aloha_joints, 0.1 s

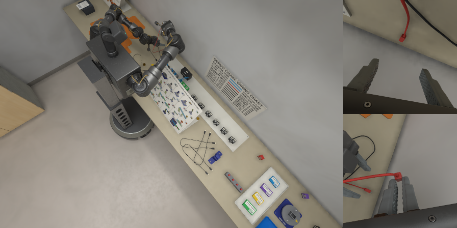R joints 102 -10 -117 70 -28 2 49, 624 201 1024, 34 58 -74, 64 44 63, 10. L joints 66 44 -104 111 -4 -56 -69, 595 198 873, 78 -18 -60, 6 98 -21, 72. Torso joints 765. Base. Camera -168 -750 2284, 25 21 -94, 77 -63 6
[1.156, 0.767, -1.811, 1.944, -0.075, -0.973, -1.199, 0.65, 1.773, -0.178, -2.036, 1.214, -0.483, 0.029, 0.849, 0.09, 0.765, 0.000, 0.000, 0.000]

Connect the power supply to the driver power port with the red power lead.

[1.161, 0.704, -1.860, 1.907, -0.021, -1.038, -1.334, 0.65, 1.773, -0.177, -2.036, 1.214, -0.483, 0.029, 0.850, 0.00, 0.766, 0.000, 0.000, 0.000]
